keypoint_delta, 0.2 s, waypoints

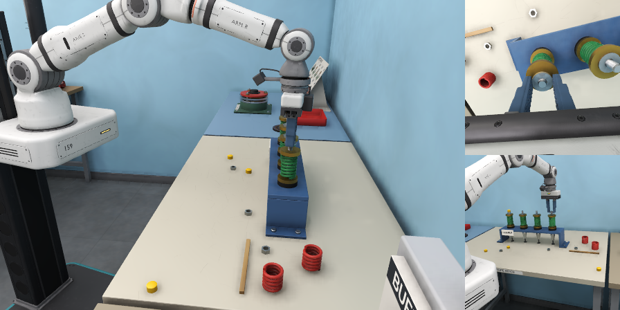R 147 283 794, 0 100 0, 26 0 97, 28. Base. Camera 507, 0 38 92, 100 -1 0

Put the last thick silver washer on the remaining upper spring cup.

R500513501507500527493500472 B500500500
